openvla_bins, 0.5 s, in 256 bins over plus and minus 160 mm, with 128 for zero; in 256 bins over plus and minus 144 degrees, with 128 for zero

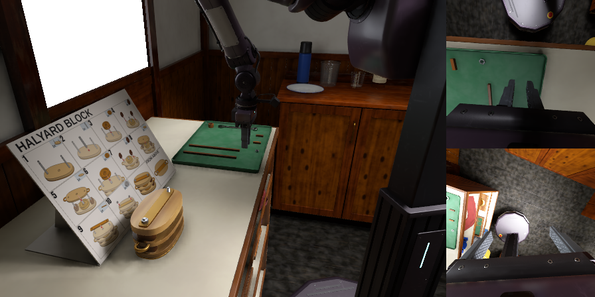R 559 -422 1202, 0 91 42, 98 -8 16, 110. L 74 -19 1056, 1 90 43, -27 41 -87, 22. Base. Camera 1371, 0 -91 -42

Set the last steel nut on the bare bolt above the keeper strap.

128 128 127 128 128 128 255 154 116 175 128 118 123 51 128 128 128
